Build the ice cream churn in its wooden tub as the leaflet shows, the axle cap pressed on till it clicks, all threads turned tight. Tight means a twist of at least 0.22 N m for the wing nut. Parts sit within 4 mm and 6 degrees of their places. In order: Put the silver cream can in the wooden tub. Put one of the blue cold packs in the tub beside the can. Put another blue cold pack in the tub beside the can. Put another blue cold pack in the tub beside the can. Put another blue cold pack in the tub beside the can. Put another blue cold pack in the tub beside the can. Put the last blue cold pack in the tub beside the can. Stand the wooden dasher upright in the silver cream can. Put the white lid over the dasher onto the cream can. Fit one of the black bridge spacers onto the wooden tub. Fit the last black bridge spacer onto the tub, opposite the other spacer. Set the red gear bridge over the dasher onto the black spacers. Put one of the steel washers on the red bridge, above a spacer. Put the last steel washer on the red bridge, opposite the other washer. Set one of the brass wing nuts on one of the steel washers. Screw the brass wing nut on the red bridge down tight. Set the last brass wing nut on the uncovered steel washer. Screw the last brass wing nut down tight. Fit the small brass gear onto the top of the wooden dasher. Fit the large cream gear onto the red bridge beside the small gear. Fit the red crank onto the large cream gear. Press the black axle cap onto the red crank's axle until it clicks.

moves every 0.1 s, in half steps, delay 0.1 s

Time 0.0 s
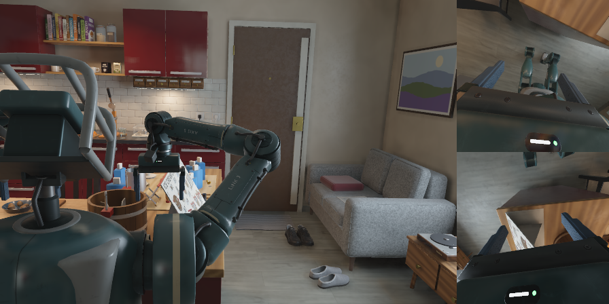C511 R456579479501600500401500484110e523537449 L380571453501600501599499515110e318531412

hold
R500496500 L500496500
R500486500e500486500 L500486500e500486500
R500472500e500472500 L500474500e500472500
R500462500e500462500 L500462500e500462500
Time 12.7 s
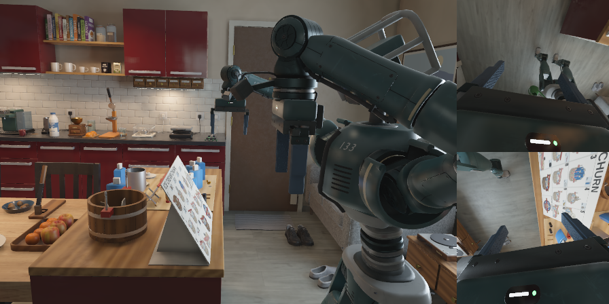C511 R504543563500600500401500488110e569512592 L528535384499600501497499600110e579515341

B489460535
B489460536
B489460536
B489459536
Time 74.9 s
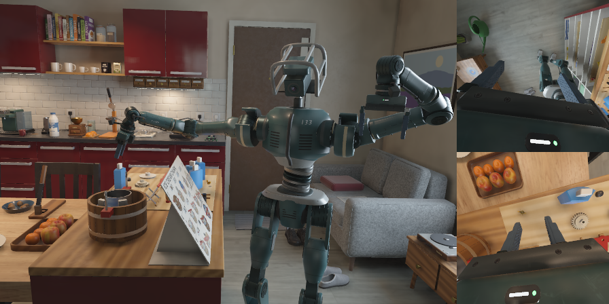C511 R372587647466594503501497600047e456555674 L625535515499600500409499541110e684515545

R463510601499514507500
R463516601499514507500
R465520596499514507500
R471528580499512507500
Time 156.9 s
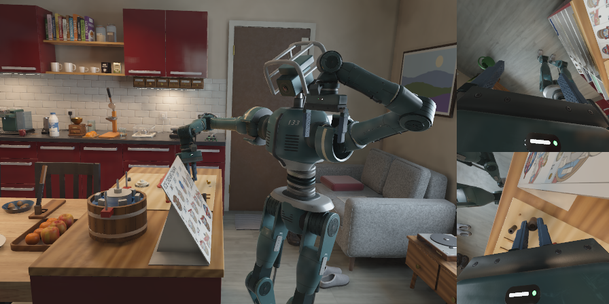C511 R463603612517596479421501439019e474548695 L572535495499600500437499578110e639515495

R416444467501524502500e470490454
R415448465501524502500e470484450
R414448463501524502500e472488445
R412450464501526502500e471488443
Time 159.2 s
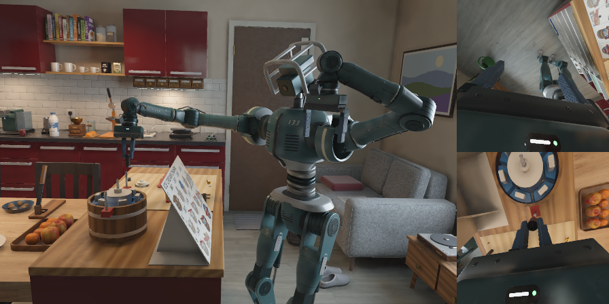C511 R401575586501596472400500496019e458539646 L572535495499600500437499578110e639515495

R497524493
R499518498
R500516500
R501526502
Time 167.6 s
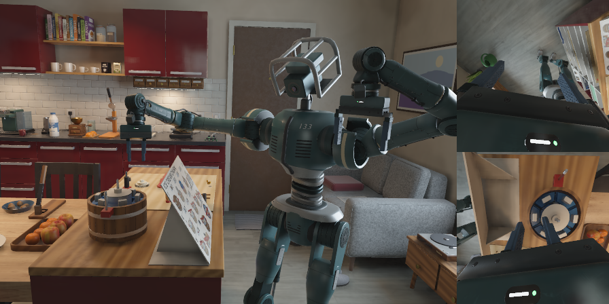C511 R422568553507596474405499470038e455541627 L588535466499600500427499569110e654515475

R561488588501482497500
R564488589501482497500
R564486589502484499500
R563486588502484499500
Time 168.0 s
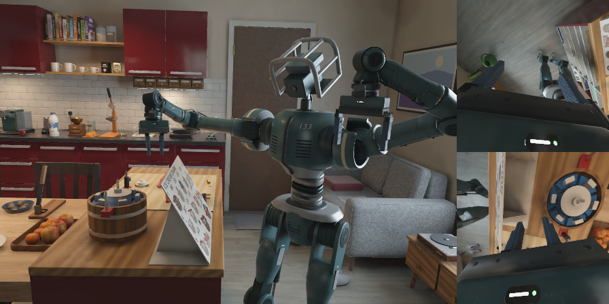C511 R437566575511596476410499457038e464542652 L588535466499600500427499569110e654515475

R561488588501484497500
R561488588501482497500
R561486588499482498500
R564486589499484498500e562508566
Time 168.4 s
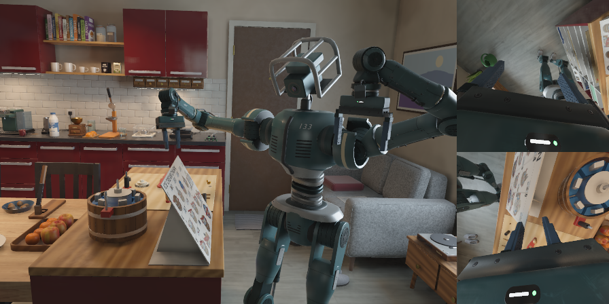C511 R450563594514596478416500446038e476543668 L588535466499600500427499569110e654515475

R564488589501484497500e566514560
R561494588499484498500e574512558
R558512586499484498500e593500562
R555534580499484498500e612482560 Le500496500
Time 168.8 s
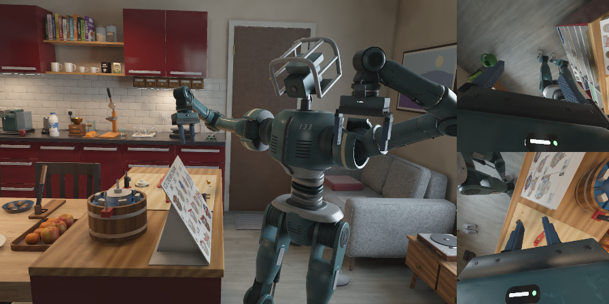C511 R462561611516596479421500438038e488545678 L588535466499600500427499569110e654515475

R547560567499486498500e619466550
R535580552502490499500e602470534
R525592539502494499500
R518598529500496500500
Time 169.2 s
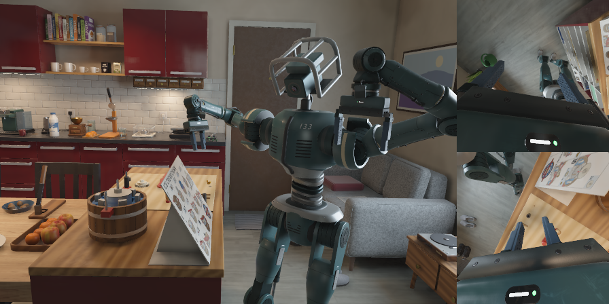C511 R474576626519596480428500430038e516540689 L588535466499600500427499569110e654515475

R515602522500496500500
R512604516e524508504
R508604512501498502500e512510503
R504602509501498502500e501510502
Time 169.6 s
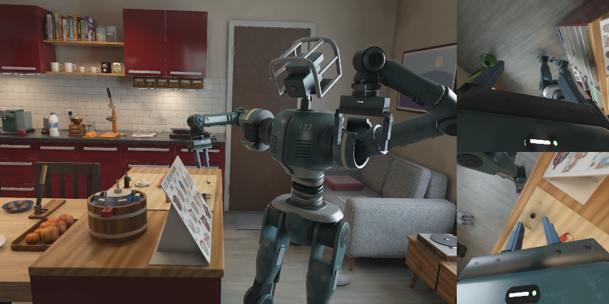C511 R476596630520596480430500429038e521541690 L588535466499600500427499569110e654515475

R503590505e488506499
R502574504e483506497
R501552502e488504499
R500532500
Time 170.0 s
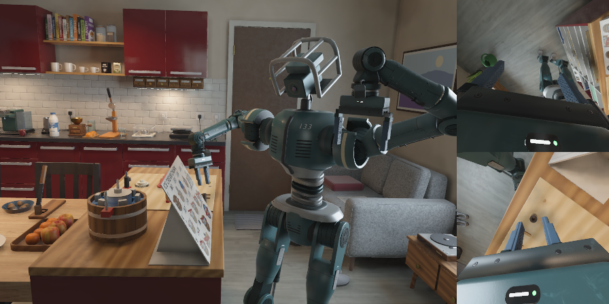C511 R477616631520596481430500428038e520542690 L588535466499600500427499569110e654515475

R500514500
R500504500
hold
hold
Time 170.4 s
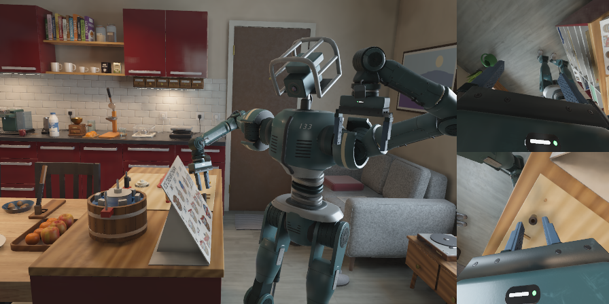C511 R477620631520596481430500428038e518543690 L588535466499600500427499569110e654515475

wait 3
R502512499
R504526498
R502534499
R502534499
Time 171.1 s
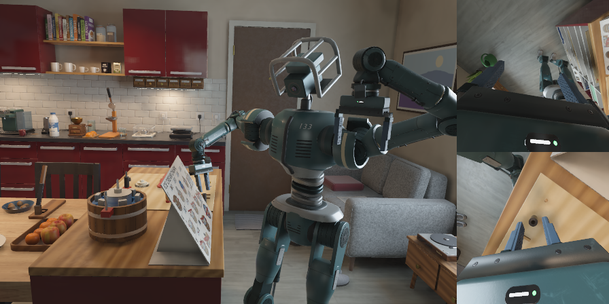C511 R478624631520596481430500428038e516543690 L588535466499600500427499569110e654515475

R502526499
R500516500e496506500
R500508500e500508500
hold
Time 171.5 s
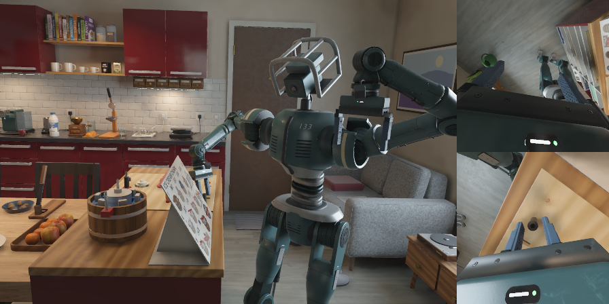C511 R478629631520596481430500428038e515544689 L588535466499600500427499569110e654515475

hold
R500498500500500500470
hold
R500500500
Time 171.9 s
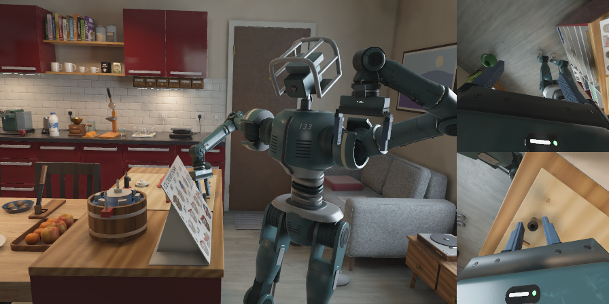C511 R478629631520596481430500428033e515544689 L588535466499600500427499569110e654515475

hold
hold
hold
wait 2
R500478500
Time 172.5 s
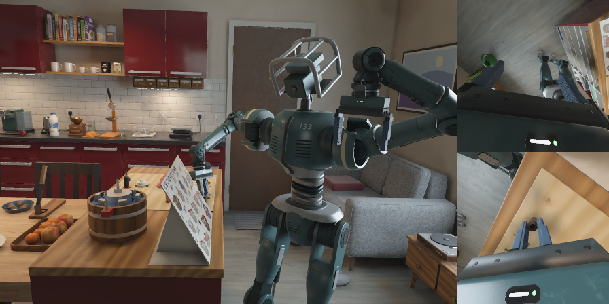C511 R478629631520596481430500428019e515544689 L588535466499600500427499569110e654515475

R500450500
R499424498e529490506
R499406498e531492505
R498398496500502500500e526492503
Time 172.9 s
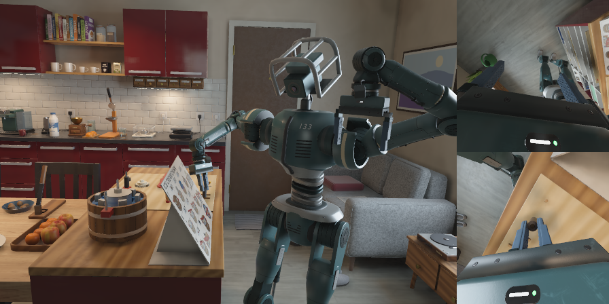C511 R478619631520596481430500428019e519542690 L588535466499600500427499569110e654515475

R497394493502504499500e512494501
R495394489502504499500e497494499
R492394488502506499500e488494499
R491396485501508497500e477492498
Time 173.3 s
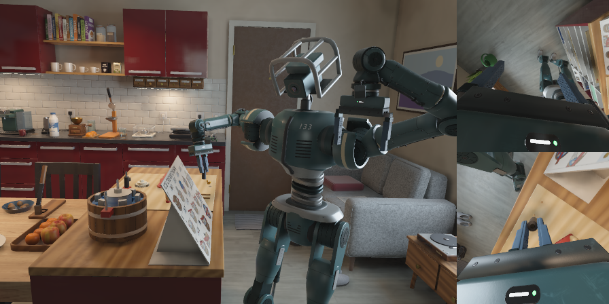C511 R477596630519597482429500430019e522541690 L588535466499600500427499569110e654515475

R488396479501510497500e458490491
R483398473504514498500e446484488
R478402466504520500500e441472483
R473410455504526500500
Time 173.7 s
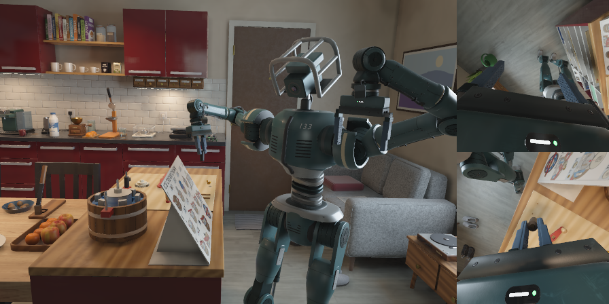C511 R474574626517597482423502436019e514538689 L588535466499600500427499569110e654515475

R467420443506532499500
R457442427506540499500
R448466418507546501500
R446488413507550501500
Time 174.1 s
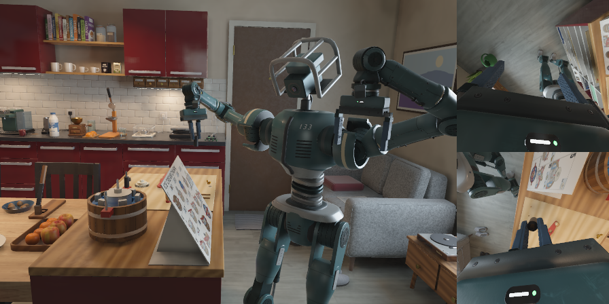C511 R466556612512598484408505460019e490534678 L588535466499600500427499569110e654515475

R448504416507548501500
R460508433505538502500
R472508454504528503500
R478506466504522503500e469514462 Le500500500
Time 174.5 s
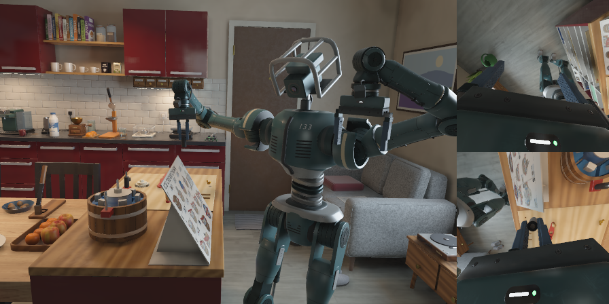C511 R456556597507599486401505489019e474541665 L588535466499600500427499569110e654515475

R479502465503520501500e478502466
R477502460502522504500e476500463
R464508442504532503500e466502445 Le500502500
R451510424504544503500e458502425
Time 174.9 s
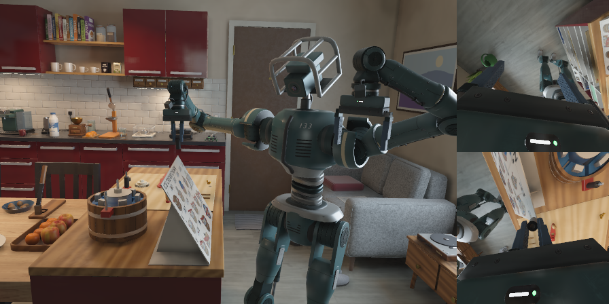C511 R451557590503599487400503505019e467543657 L588535466499600500427499569110e655514475

R445510415503550505500e461498417
R446512413503552505500e469484424 Le500500500
R447510415501550506500e475478428
R444510414500550509500e480476423
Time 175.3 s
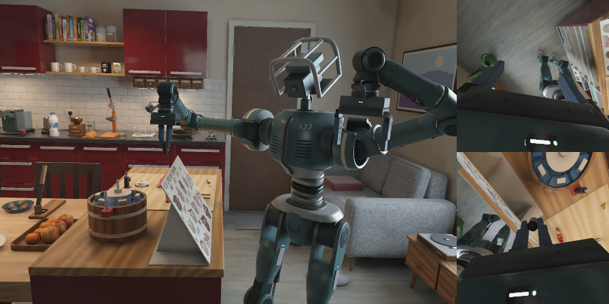C511 R440559572496599491408500540019e459542640 L588535466499600500427499569110e654515475

R444512414500552509500e484478419
R444510414497552508500e489486419
R444510414495550509500
R445512415495550509500
